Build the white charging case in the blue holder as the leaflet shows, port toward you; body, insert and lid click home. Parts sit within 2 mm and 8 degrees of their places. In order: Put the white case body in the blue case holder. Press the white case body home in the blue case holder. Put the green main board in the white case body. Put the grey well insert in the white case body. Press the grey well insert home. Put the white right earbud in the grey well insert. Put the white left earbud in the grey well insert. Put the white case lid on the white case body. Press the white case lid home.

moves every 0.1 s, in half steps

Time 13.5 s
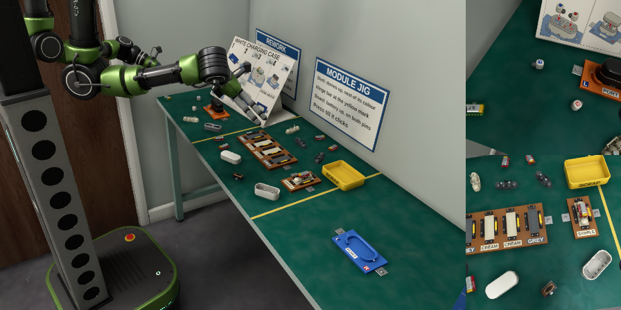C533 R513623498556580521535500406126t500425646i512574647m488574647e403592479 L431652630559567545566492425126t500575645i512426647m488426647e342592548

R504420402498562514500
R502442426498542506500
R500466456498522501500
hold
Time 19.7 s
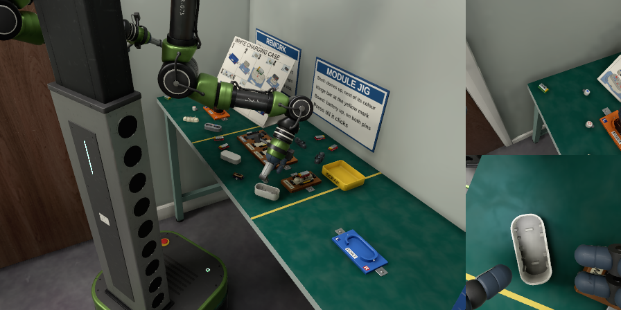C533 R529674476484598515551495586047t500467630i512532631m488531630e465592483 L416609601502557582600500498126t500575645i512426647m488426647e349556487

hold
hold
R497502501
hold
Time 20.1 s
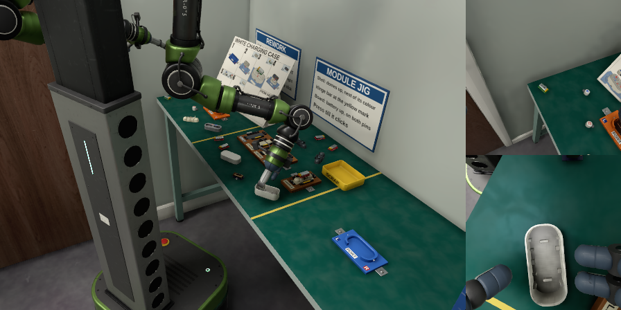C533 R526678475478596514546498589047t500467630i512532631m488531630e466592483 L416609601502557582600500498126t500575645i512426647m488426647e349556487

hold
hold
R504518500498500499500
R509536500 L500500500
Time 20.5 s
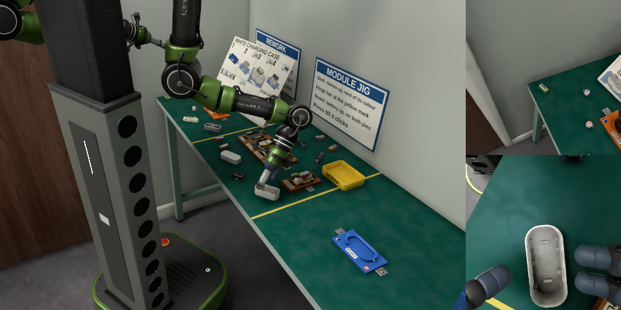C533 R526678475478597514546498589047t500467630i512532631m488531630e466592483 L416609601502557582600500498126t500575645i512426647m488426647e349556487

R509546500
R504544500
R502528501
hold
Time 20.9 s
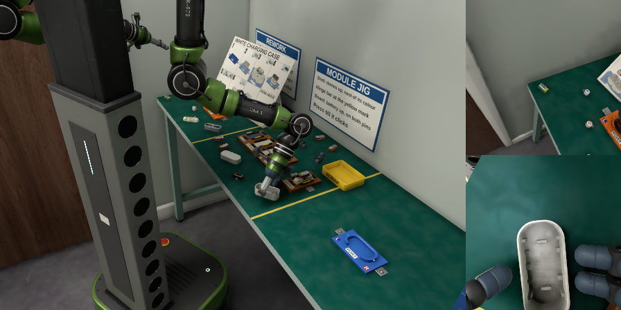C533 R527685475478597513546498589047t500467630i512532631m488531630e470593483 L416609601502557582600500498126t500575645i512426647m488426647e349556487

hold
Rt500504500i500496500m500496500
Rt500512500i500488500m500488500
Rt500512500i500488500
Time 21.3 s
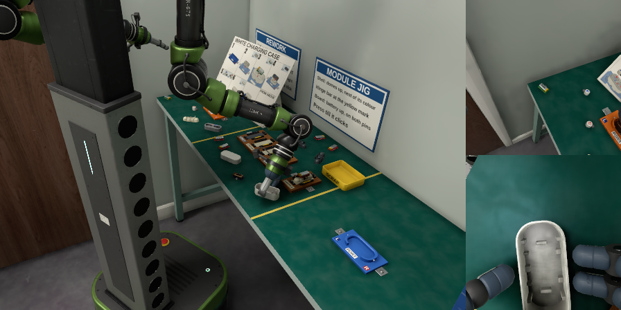C533 R527685475478597513546498589040t500471630i512528631m488528630e470593483 L416609601502557582600500498126t500575645i512426647m488426647e349556487

R500500500t500512500i500488500m500488500
Rt500501498i500500499m500500499
Rt500504496i500498498m500498498
Rt500508494i500496496m500496496
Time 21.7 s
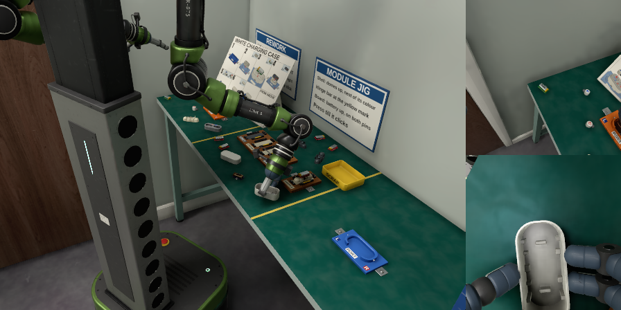C533 R527685475478597513546498589033t500475630i512524631m488524631e470593483 L416609601502557582600500498126t500575645i512426647m488426647e349556487

hold
Rt500508496i500493497m500493497
Rt500508497m500493498
hold
hold
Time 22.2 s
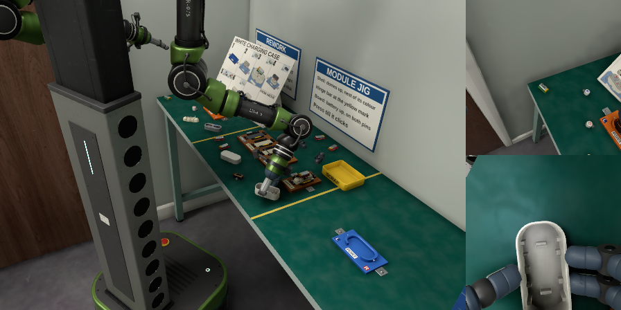C533 R527685475478597513546498589031t500476628i512524630m488524630e470593483 L416609601502557582600500498126t500575645i512426647m488426647e349556487

R503474499499506493500
R509448496498514483500
R530422487497530469500
R553412475494548458500
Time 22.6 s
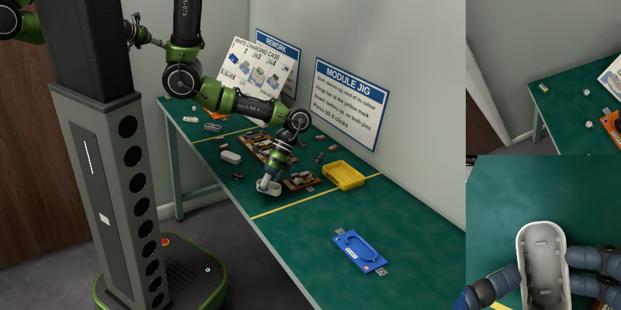C533 R529679475486598514552495585031t500476628i512524630m488524630e465592483 L416609601502557582600500498126t500575645i512426647m488426647e349556487

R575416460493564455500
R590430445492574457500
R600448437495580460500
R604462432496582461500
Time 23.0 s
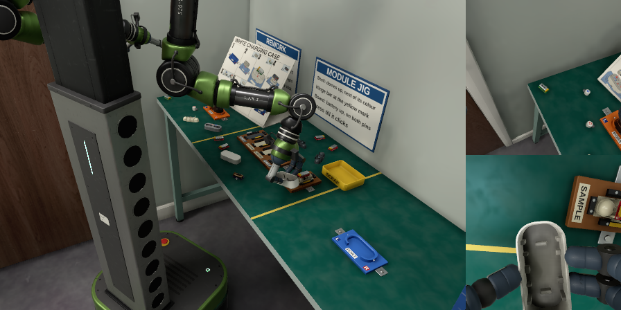C533 R543667467515598509577482561031t500476628i512524630m488524630e465592486 L416609601502557582600500498126t500575645i512426647m488426647e349556487

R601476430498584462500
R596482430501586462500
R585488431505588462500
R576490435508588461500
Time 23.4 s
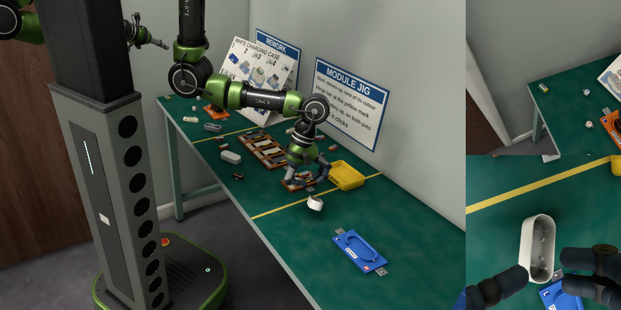C533 R559664456537593497591464521020t500482626i512519628m488519629e473593486 L416609600502557582600500498126t500575645i512426647m488426647e349556487

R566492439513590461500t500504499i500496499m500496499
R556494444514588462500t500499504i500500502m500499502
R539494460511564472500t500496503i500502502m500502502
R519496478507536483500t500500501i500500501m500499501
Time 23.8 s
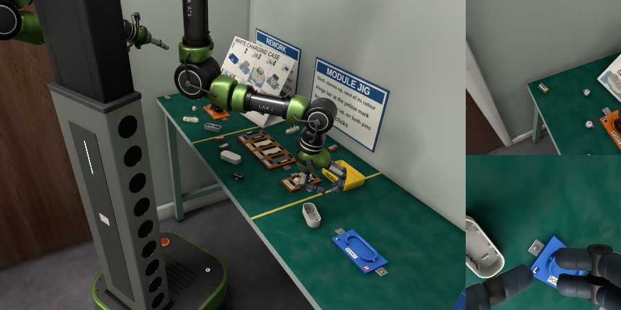C533 R569663446550585482581447476018t500483628i512518629m488517630e477593485 L416609600502557582600500498126t500575645i512426647m488426647e349556487

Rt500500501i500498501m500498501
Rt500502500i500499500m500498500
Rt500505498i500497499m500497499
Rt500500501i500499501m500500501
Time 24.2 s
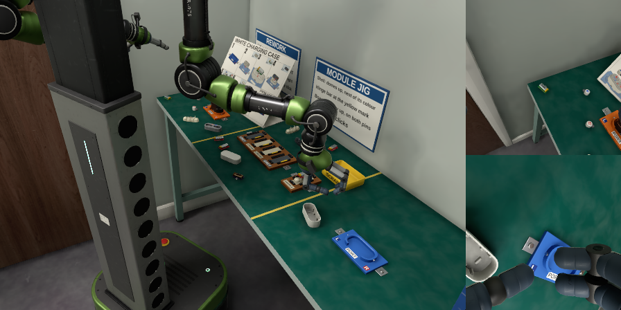C533 R570663445552583480578445471013t500485627i512516629m488515630e477593485 L416609601502557582600500498126t500575645i512426647m488426647e349556487

Rt500496505i500502504m500503504
Rt500484512i500513511m500513510
Rt500477513i500522513m500524513
Rt500476511i500524511m500520510
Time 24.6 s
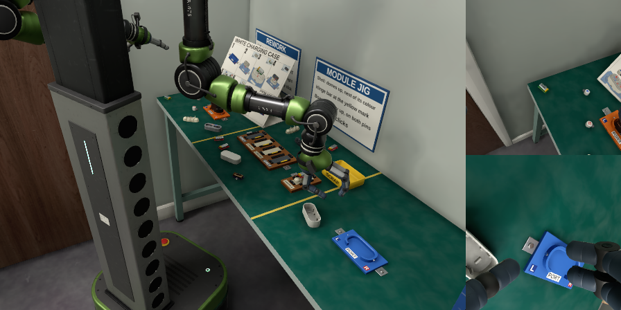C533 R570663445552583480578445471046t500468640i512531642m488531641e477593485 L416609600502557582600500498126t500575645i512426647m488426647e349556487

Rm500516506
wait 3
Rm500501500
hold
hold
R478490506501488507500t500505493i500494492m500495492
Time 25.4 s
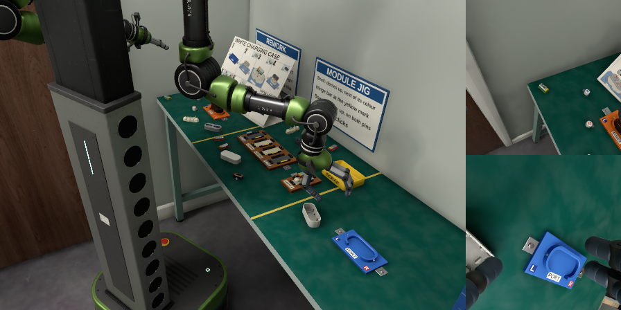C533 R570663445552583480578445471070t500456644i512543645m488542645e477593485 L416609600502557582600500498126t500575645i512426647m488426647e349556487

R458486513500474516500t500510488i500491490m500491490
R447510516501454528500t500504500i500497500m500498500
R450544516503440536500t500501497i500499497m500499497
R463566509517436548500t500503493i500497493m500497493
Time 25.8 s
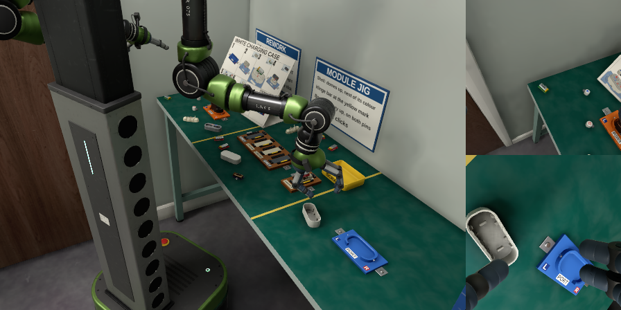C533 R563664448545589490588454487058t500462639i512537640m488537640e476593485 L416609601502557582600500498126t500575645i512426647m488426647e349556487

R476568505531440556500t500502493i500497493m500497493
R486564501536452554500t500503493i500497493m500497493
R490560501531464543500t500502499i500499499m500499499
R490544501521478528500t500507498i500495499m500495499
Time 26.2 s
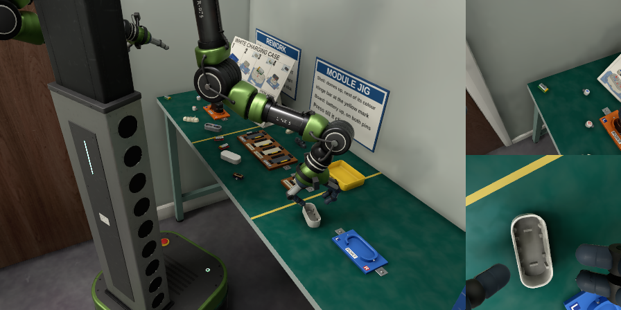C533 R559675449517597515598481510049t500466631i512532632m488532632e492593478 L416609600502557582600500498126t500575645i512426647m488426647e349556487

Rt500502500i500499500m500499500
Rt500505498i500497499m500497499
Rt500498499i500501499m500501499
R499498502
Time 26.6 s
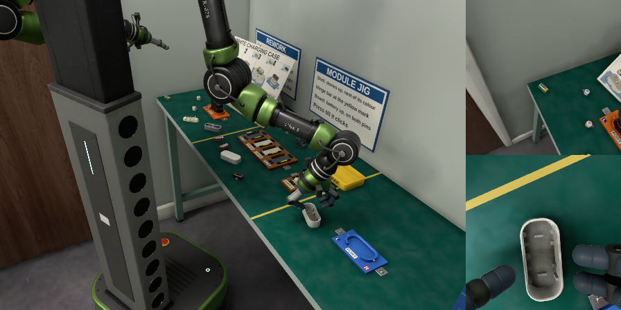C533 R558678449510597521598487514042t500471629i512530631m488530631e497592475 L416609600502557582600500498126t500575645i512426647m488426647e349556487

hold
hold
R502512501506500510500t500499500
R504524500510500519500
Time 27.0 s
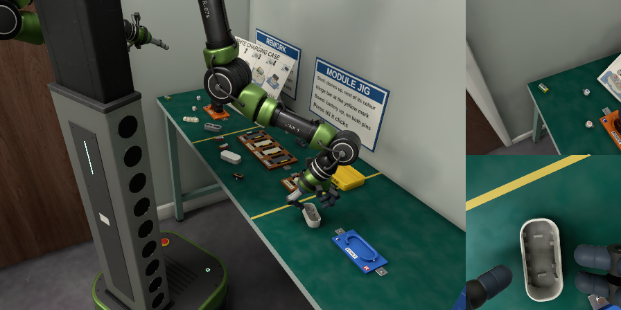C533 R558679449509597521598487514047t500468629i512531631m488531631e498592475 L416609600502557582600500498126t500575645i512426647m488426647e349556487

R504530500511500522500
R503530499506500517500
R500528500503500511500
R499524502
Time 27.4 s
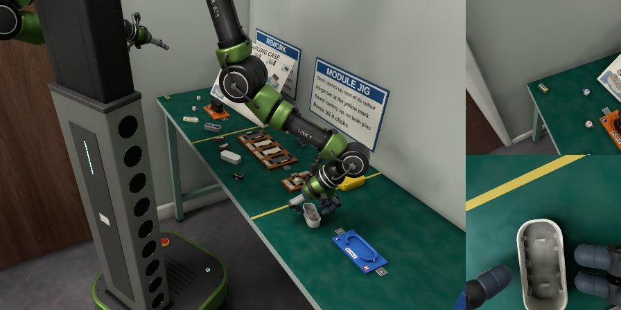C533 R559684449499597526599497513047t500467629i512531631m488531631e508589470 L416609600502557582600500498126t500575645i512426647m488426647e349556487

R499516502
hold
R497502501
Rt500504501i500495500m500495500
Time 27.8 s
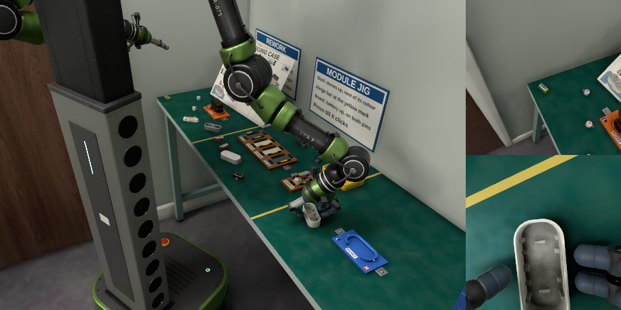C533 R559686449498597526599498513047t500467629i512531631m488531631e510588469 L416609600502557582600500498126t500575645i512426647m488426647e349556487

Rt500512500i500488500m500488500
Rt500512500i500488500m500488500
Rt500512500i500488500m500488500
Rt500501498i500499498m500499498
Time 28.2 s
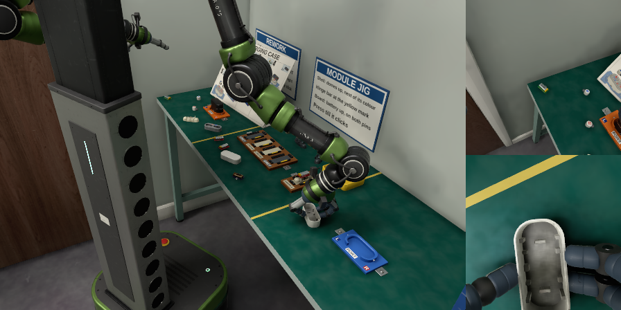C533 R559686449498597526599498513032t500475631i512523632m488523632e510588469 L416609600502557582600500498126t500575645i512426647m488426647e349556487

R499500502t500505496i500497497m500497497
Rt500509494i500495496m500495496
Rt500509495
Rt500509496i500493497m500493497
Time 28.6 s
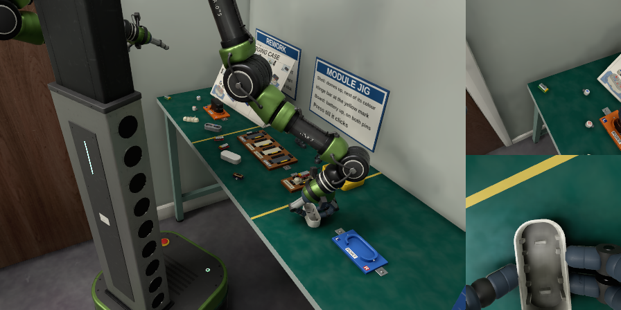C533 R559686449498597526599498513031t500476629i512524631m488524631e510588469 L416609600502557582600500498126t500575645i512426647m488426647e349556487

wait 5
R499498502
hold
hold
R497480501497502494500
R496462503492504486500
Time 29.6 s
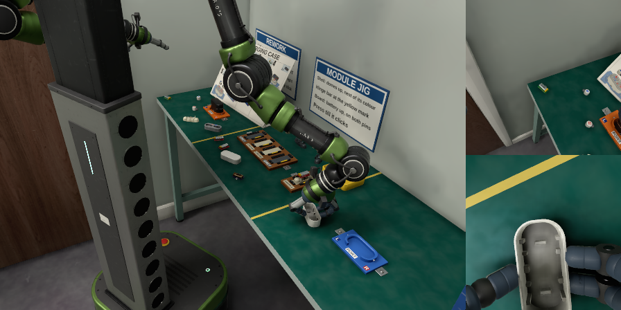C533 R559685449499597525599498513031t500476629i512524630m488524630e509588470 L416609600502557582600500498126t500575645i512426647m488426647e349556487

R494448503483514472500
R494444503477524460500
R496438500471540449500
R501432494469554444500
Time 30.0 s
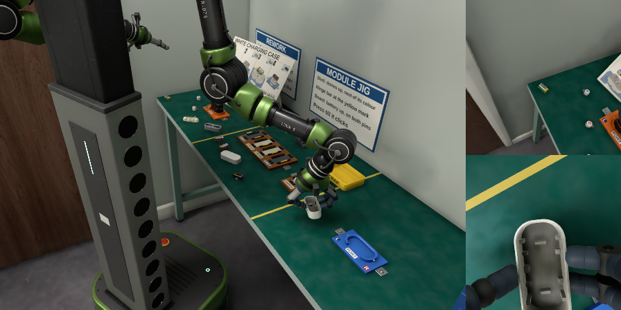C533 R559677449519597514598480504031t500476629i512524630m488524630e491593478 L416609600502557582600500498126t500575645i512426647m488426647e349556487

R511434485472570443500
R520440477480580445500
R527452467488586452500
R533464461495590456500
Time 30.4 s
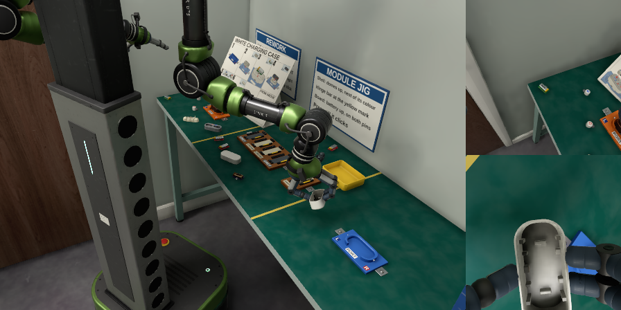C533 R562667445547587487582451471031t500476629i512524630m488524630e475593486 L416609601502557582600500498126t500575645i512426647m488426647e349556487

R537474459504592461500
R538484457509594464500
R538490457514594467500
R538494457520594468500
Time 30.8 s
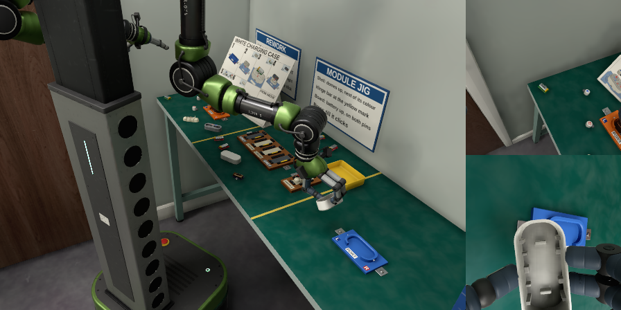C533 R568664438551578463546439435031t500476629i512524630m488524630e473593487 L416609600502557582600500498126t500575645i512426647m488426647e349556487

R540496458524592470500
R540498458530592471500
R540502458533592473500
R541504456535590474500
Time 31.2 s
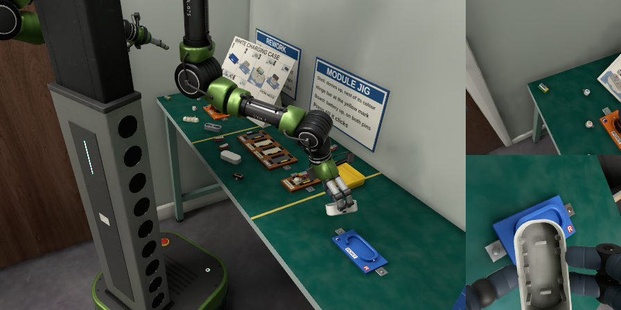C533 R574663431541577450497447415031t500476629i512524630m488524630e478594485 L416609600502557582600500498126t500575645i512426647m488426647e349556487

R539506455539590476500
R539510455540588477500
R539516455546588480500
R538524457547586481500
